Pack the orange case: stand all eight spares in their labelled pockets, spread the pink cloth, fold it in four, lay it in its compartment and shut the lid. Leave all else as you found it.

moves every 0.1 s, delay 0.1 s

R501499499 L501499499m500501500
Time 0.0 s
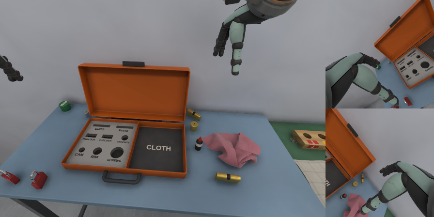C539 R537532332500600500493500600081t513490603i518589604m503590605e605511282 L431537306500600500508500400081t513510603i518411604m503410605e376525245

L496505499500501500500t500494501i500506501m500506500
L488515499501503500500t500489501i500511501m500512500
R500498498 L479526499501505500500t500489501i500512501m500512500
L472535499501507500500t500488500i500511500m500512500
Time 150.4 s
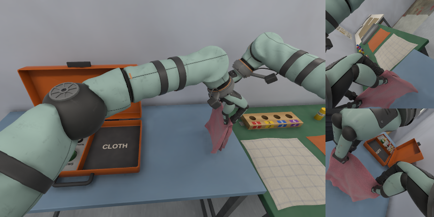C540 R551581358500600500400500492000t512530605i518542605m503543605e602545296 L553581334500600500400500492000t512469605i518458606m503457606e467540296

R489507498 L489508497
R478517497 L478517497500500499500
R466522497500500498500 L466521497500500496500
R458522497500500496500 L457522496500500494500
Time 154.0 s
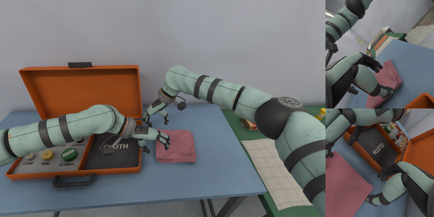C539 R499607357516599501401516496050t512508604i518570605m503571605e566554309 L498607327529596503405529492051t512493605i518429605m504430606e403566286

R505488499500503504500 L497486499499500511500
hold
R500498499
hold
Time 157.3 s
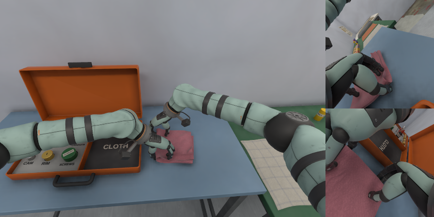C539 R501620353510600500400510500032t513518605i518564606m503559605e573564308 L503620328510599501401510492034t512488605i518439606m504442606e413566292

Ri500494500m500494500 Lt500495500i500506500m500506500
Rt500505500i500494500m500494500 Lt500494500i500506500m500506500
Rt500505500i500494500m500494500 Lt500494500i500506500m500506500
Rt500505500i500494500m500494500 Lt500494500i500506500m500506500
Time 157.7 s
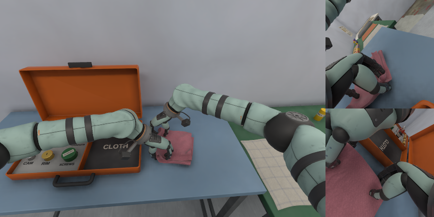C539 R501620353510600500400510500021t513522605i518559606m503552606e573564308 L503620328510599501401510492023t512484605i518446606m504449606e413566292

Rt500505500i500494500m500494500 Lt500494500i500507500m500507500
Rt500506500i500494500m500494500 Lt500494500i500507500m500507499
Rt500506499i500493499m500493499 Lt501493500i500507500m500507499
Rt500507499i500493499m500493499 Lt501493500i500507499m500507499
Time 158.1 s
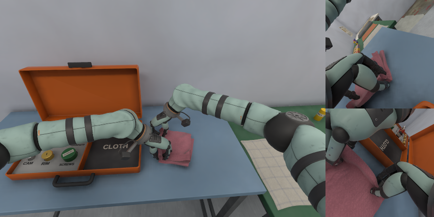C539 R501620353510599500401510500010t513527605i518553606m503547606e573564307 L503620327510599501401510492011t512478605i518453606m504456606e413566292

Rt500507500i500494500m500493499 Lt501492500i500508498
Rt500502499i500495500m501494499 Lt501495499i499504499m500502499
Ri500494500 Lt502481494i498512495m501507496
Ri500492499m501497499 Lt505468486i497519490m501512493
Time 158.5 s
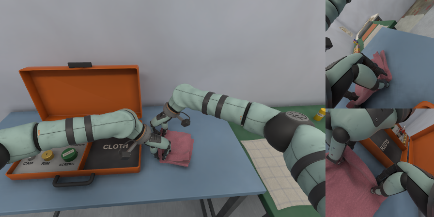C539 R501620353510599500401510500005t513528606i518548606m503542607e573563308 L503620328510599501401511492005t511476606i518458605m503459606e413566292

Ri500492498 Lt507460479i497525485m501515492
Ri500494498 Lm501514492
Rt501516495i498490496m500494496
Rt503529487i497482491m501489493
Rt505538479i497476486m501486491 Lt507461479
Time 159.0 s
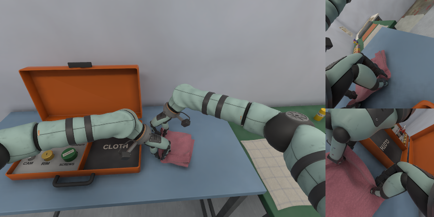C539 R501620353511599500401511500002t513527605i518543606m503541606e573563307 L503620328510599501401511492000t510473605i517462604m503461606e413566292

Rt505536480
hold
hold
R499494499t505536480i497475486m501485491 L498494499500500499500
R495483499500501502500 L494483499500500498500
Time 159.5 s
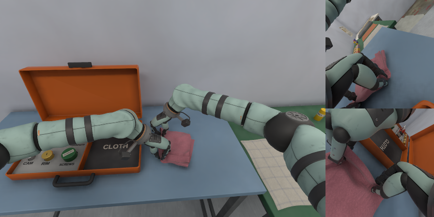C539 R501620353511599500401511500000t513529604i518543606m504541606e573563307 L503620328511599501401511492000t510473605i517462604m503460606e413566292

R488471499500501503500e495486503 L487472498500500496500
R480464499500502505500e489483504 L478464498500500494500
R474466500500504506500 L472466499501500494500
R474476501501506505500 L473477500500501495500
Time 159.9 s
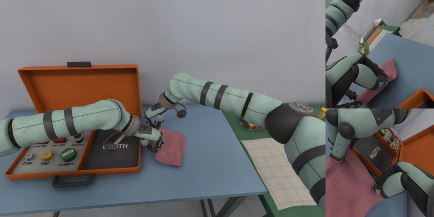C540 R495609353506600500400506502000t513529604i518542605m504541606e571558308 L497609327516599501402516492000t511473605i518462604m503460606e405562288

R481488502501506504500 L480489501
R492495501 L491495501500500499500
R499498500
hold
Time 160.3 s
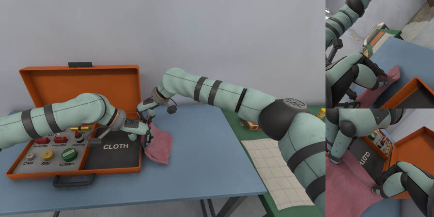C539 R487603354500600500400500509000t513529604i518542605m504541606e568555309 L489603328521598502403521493000t511473605i518462604m503460606e399561284

hold
R498498498 L498498498
R487499497500501501500 L486499498
R473500496500503503500 L472500497500500499500e483501486
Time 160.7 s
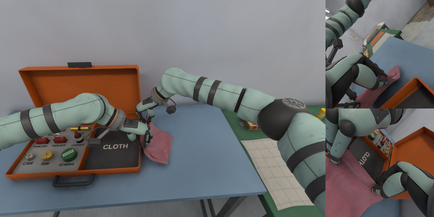C539 R486603354500600500400500510000t513529604i518542605m504541606e567555309 L488603328521598502403521493000t511473605i518462604m503460606e398561284

R459501496501504504500 L459501496500500497500e475502478
R451501495501504505500 L450502496500500497500
R449503495501504505500 L448503495500500498500
R452504495501504505500 L451504495500500498500
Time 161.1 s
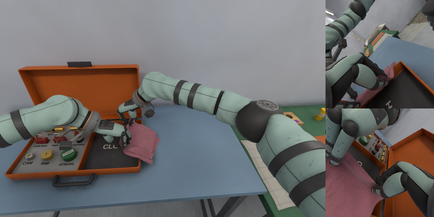C540 R467604352494600501401494515000t513529604i518542605m504541606e555557309 L469604326525597502403525492000t511473605i518462604m503460606e388561274

R456507495502503505500 L455508496
R461510496502501504500t505537480 L461511497
R470514497501501503500 L471514497
R481517497501501502500m501484490 L481516498
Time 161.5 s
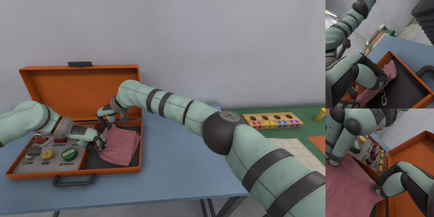C539 R448608351488599502402488518000t513530604i518542606m504541606e536561304 L450608325526596502404526493000t511473605i518462604m503460606e381563263

R493518497t505537479i497475485 L492517499m502514491e501507499
R501516498501500501500 L501517499e503507503
R504509499 L503509499
L502502499
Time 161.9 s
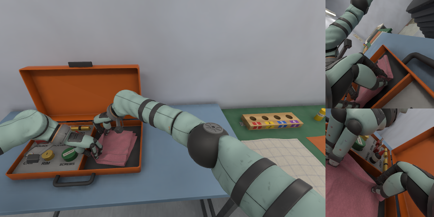C539 R445616351487599503403486518000t513530604i518542606m504542607e528565300 L447616324526597502404526493000t511473605i518462604m503460606e380566261

hold
hold
Rt505536480 Lt507462480
Rt504528487i498483491m501491494 Lt505470487i498514492m501507495
Rt501509496i500500498m500504498 Lt503489496i500494501m500494499
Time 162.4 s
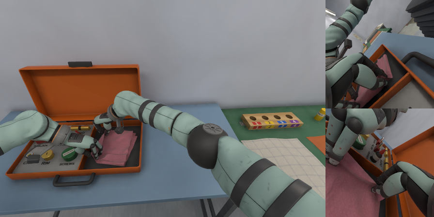C539 R445616351487599503403486518000t513530604i518542606m504541607e528566300 L447616325526597502404526493000t511473605i518462604m503460606e380566262

Rt500495500i500512500m499512499 Lt502503499i500487500m500486500
Rt499492500i500513499m497514499 Lt502506500i500482501m499485500
R502498497t500489501i499513499m498512499 Lt502509501i500484500m499487500
Rt500494501i500506500m499505500 Lt501505501i500492501m500495500
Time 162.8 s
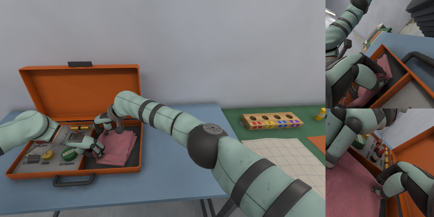C540 R445617351487599503403486518011t513528604i518551605m504551605e528566299 L447616324526597502404526493010t512472604i518451605m504449606e380566261

Rt500498500i500501500 Lt500502500i500499500
R502496498t500497500i500502501m500502500 L501496499t500502500i500499500m500499500
R502486499t500496500i500504500m500504500 L501486498500500501500t500505500i500497500m500496500
R503475500 L501475497500500503500i500496500
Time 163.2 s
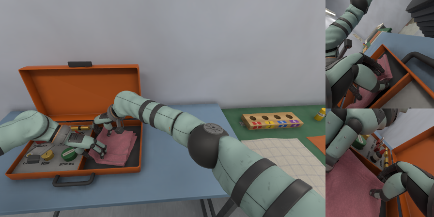C540 R445616351487599503403486518022t513522604i518557605m503557605e528566300 L447616324526597502404526493022t513478604i518443605m504443606e380566261

R509469498500501500500i500502500e515482510 L500470498500498504500
R518469496500502500500e530480515 L499468500500496503500
R532475491500504500500e549481517 L496468503499491502500
R545482487500507500500e561480516 L494471505499485501500
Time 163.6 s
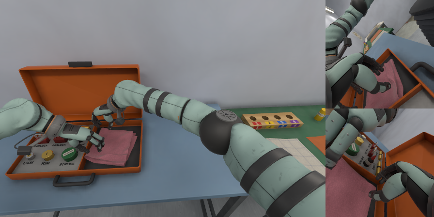C539 R448605351487599503403486520030t513518605i518561605m503561605e537558304 L446604324521598503403522490030t513482604i518439605m503439606e379558261

R551485484499508500500e563477509 L492472507500482501500
R552486483499507500500e557479503 L491472508500482501500
R552486484499507500500e554478497 L490472509500481501500
R552487484499508500500 L490473509500481501500
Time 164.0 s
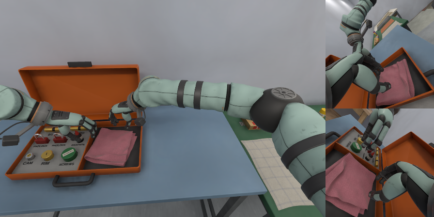C539 R468598346487599505406486530030t513518605i518561605m503561605e564548309 L442592328518598507408520465030t513482604i518439605m503439606e376549256

R552486484499508500500 L491473510500482501500
R552486484499508500500 L492474512499482501500
R552487485499507499500 L493475514499482500500
R550487486499507499500 L494474516498483499500
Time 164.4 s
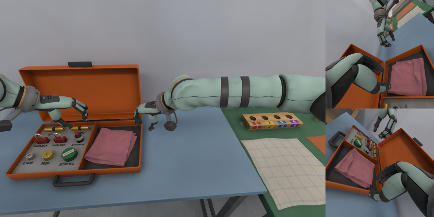C539 R491593339487599507410485541030t513518605i518561605m503561605e586539304 L437581333515598510421518441030t513482604i518439605m503439606e375542253

R542488488499506500500 L493472521496484497500
R532491490499505500500 L493470526494484495500
R517496494 L494471530493485494500
R505498498 L496472532493485494500
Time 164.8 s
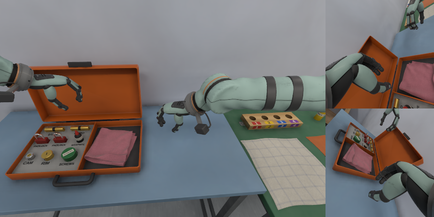C539 R509588335487599507414485550030t513518605i518561605m503561605e602535296 L434569343517598508440516422030t513482604i518439605m503439606e378538258

R501499500500500499500 L496473533493484494500
L496472533493484494500
L497472533493485494500e525487529
L497474533493485494500
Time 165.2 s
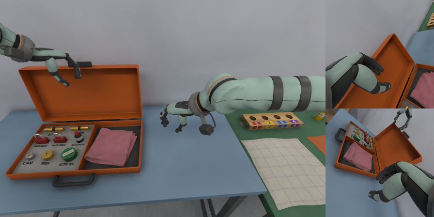C540 R510588334488599507415486550030t513518605i518561605m503561605e603534294 L432558357525597501461511408030t513482604i518439605m503439606e386534269

L497480535493484494500
L497489537493485495500
L497498534495489496500
L498504527498493498500
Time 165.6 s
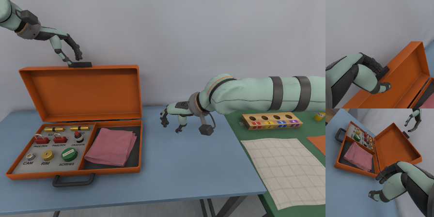C539 R510588334489599507415486550030t513518605i518561605m503561605e603534295 L430549373535594496484502401030t513482604i518439605m503439606e400530282

L499504514500496500500
L500501503
L499499498501500500500
L500499497
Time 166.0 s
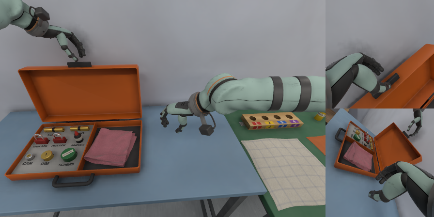C540 R510588334488599507415486550030t513518605i518561605m503561605e603534294 L429551381537593497491500400030t513482604i518439605m503439606e409531288

L501501498
R500499499 L500505497
L499508496
L499509496
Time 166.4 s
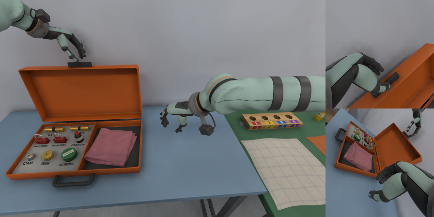C539 R510588334488599507415486550030t513518605i518561605m503561605e603534294 L429552381537593497491500400030t513482604i518439605m503439606e408531288

L499509496
L499505496
hold
hold
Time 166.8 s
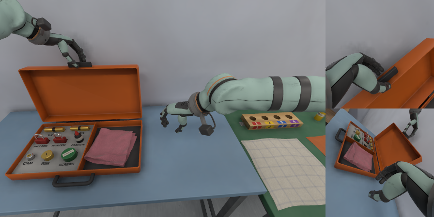C539 R510588334488599507415486550030t513518605i518561605m503561605e603534294 L428556380537593497491501400030t513482604i518439605m503439606e405533287

Lt500496500i500503500m500503500
Lt500494500i500505500m500506500
hold
L501498498t500495500i500505500m500506500
Lt500496500i500505500m500506500
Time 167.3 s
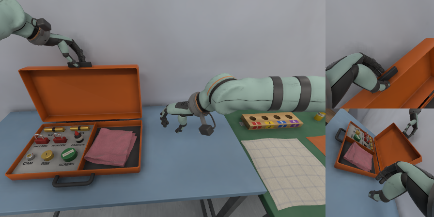C539 R510588334488599507415486550030t513518605i518561605m503561605e603534294 L428556380537593497491500400022t513478604i518443605m503444606e404534287

Lt500496500i500505500m500506500
Lt500496500i500505500m500506500
Lt499496500i500505500m500506500
Lt499496500i500505500m500506500
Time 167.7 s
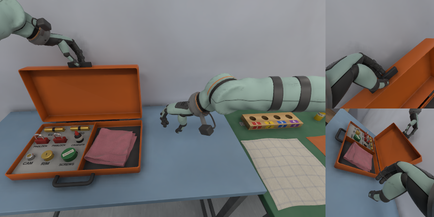C539 R510588334488599507415486550030t513518605i518561605m503561605e603534294 L428556380537593497490500400011t513473604i518449605m503451606e405533287

Lt499500500i500506500m500506499
Lt500499499i500502499m500501499
Lt501493498i500504498m500502498
Lt501487496i499506497m500503498
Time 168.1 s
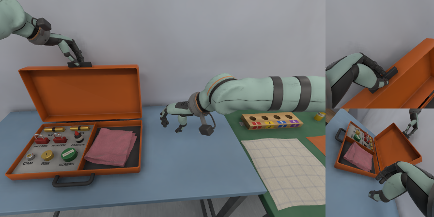C539 R510588334488599507415486550030t513518605i518561605m503561605e603534294 L428556380537593497491500400006t513472605i518453606m503456606e405533287

Lt501485495i499508497m500504498
L500498496501500500500
L501496485507500500500i500509497
L501494471513500499500m501505498e455499463
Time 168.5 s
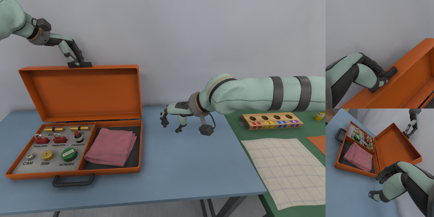C539 R510588334488599507415486550030t513518605i518561605m503561605e603534294 L428556380537593497490501400003t513470604i517452605m503455605e404534286

L501495460516500498500t501488496i500510496
L502497456518501497500
L503500457518502497500
L502503460518503496500
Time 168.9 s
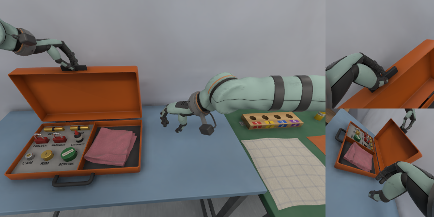C540 R510587334488599507415486550030t513518605i518561605m503561605e603534294 L429554366539590519491525403003t514470604i518453605m504455605e384533266

L502506463518503495500
L502508465517503494500
L501508470514504495500
L501508476512504496500
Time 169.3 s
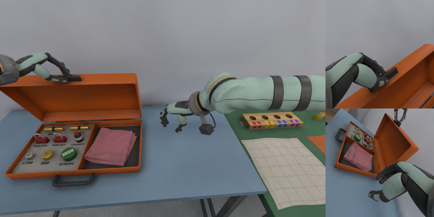C540 R510588334488599507415486550030t513518605i518561605m503561605e603534295 L430556350545579541490551414003t514470604i518453605m504456605e374534247

L503508479512504496500
L503508480511504497500
L503509481510504497500
L503509483510504497500
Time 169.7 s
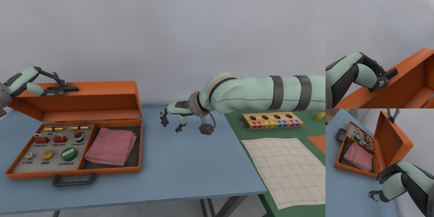C540 R510588334488599507415486550030t513518605i518561605m503561605e603534295 L431559341551568552488565425003t514470604i518453605m504456605e371540237

L502510482512504497500
L502513479515504496500t499487495m500503498
L502518474518504497500
L502523470519503498500
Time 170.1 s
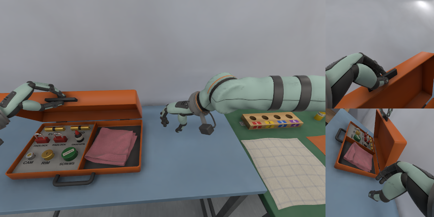C539 R510588334488599507415486550030t513518605i518561605m503561605e604534295 L432564333558556560487578439003t514470604i518453605m504456605e369560229

L502529467518502499500
L503534467516501501500
L503537469513498502500
L503540472508495503500
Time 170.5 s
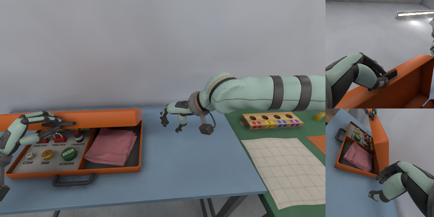C539 R510588334488599507415486550030t513518605i518561605m503561605e603534295 L433576320560538570486591462003t514470604i518452605m504456605e374585214

L503542475503491504500
L503542479500488504500
L503538484499487504500
L503530489499489504500
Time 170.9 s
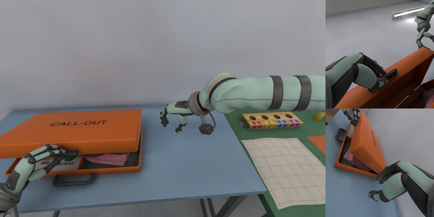C539 R510588334488599507415486550030t513518605i518561605m503561605e603534295 L434594309548536580486593467004t513471604i518454605m504455605e387600198

L502522492498491503500i499506497m500504499
L501517494498493502500
L501513495499495502500
L500510496499496502500
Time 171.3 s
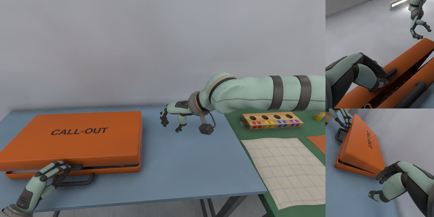C540 R510588334488599507415486550030t513518605i518561605m503561605e603534295 L434605306534539586487592464004t511472604i518455604m504455605e398608190

L500509497499497501500
L500509498499497500500
L500507498499498500500
hold
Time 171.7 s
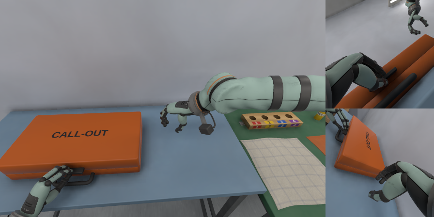C539 R510588334488599507415486550030t513518605i518561605m503561605e603534295 L434609305529539587487592463005t511471604i518454604m504453606e403611188

Lt503487496
hold
hold
L500502499t501494498i499505499m500505498
L500501498499499500500t500499500i500501500m500501500
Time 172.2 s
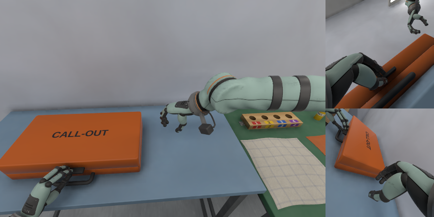C539 R510588335488599507415486550030t513518605i518561605m503561605e603534295 L434610305529540587487592463005t512469604i518452605m504451607e403611188

L501500498t500501500i500499500m500499500
L501499497t500502500
L501498490t500503499i500499499m500499499
L500496483t500500499i500502499m500502499
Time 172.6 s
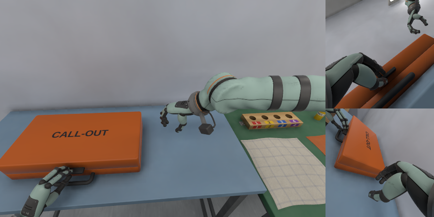C539 R510588335488599507415486550030t513518605i518561605m503561605e603534295 L434610304528540587487592462009t512470604i518449605m503449608e404611187

L498489479t500504500i500497500m500496499
L494480478t500510501i500490501m500490499
L486467480t501516501i500484501m500485499
L481458483t501518501i500482500m500483499
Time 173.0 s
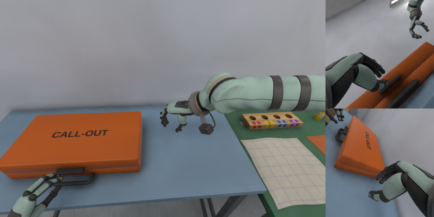C539 R510588335488599507415486550030t513518605i518561605m503561605e603534295 L432603295528541587487591461020t512476604i518444606m503443606e404605178

L484461487m500489499
L488469491
L493482495501500500500i500498500
L498493498
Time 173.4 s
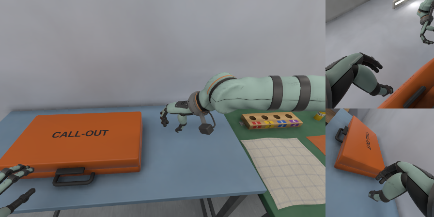C539 R510588335488599507415486550030t513518605i518561605m503561605e603534295 L426589290528541587487591461049t513491605i518429605m503430605e398593172

hold
hold
hold
hold
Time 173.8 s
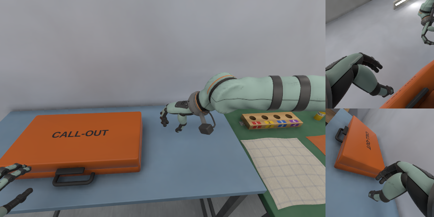C539 R510588335488599507415486550030t513518605i518561605m503561605e603534295 L425588290528540587487591462050t513492605i518429606m503429605e397592172

L500499499
hold
hold
hold
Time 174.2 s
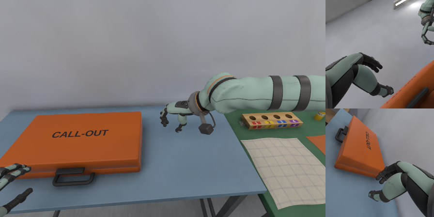C539 R510588335488599507415486550030t513518605i518561605m503561605e603534295 L425588290528540587487592462050t513492605i518429606m503429605e397592172

hold
hold
hold
hold
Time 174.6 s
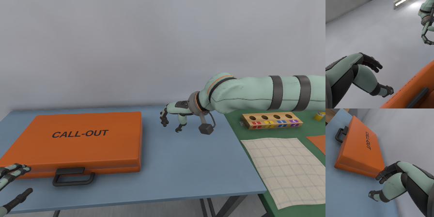C539 R510588335488599507415486550030t513518605i518561605m503561605e603534295 L425588290528540587487592462050t513492605i518429606m503429605e397592172

done
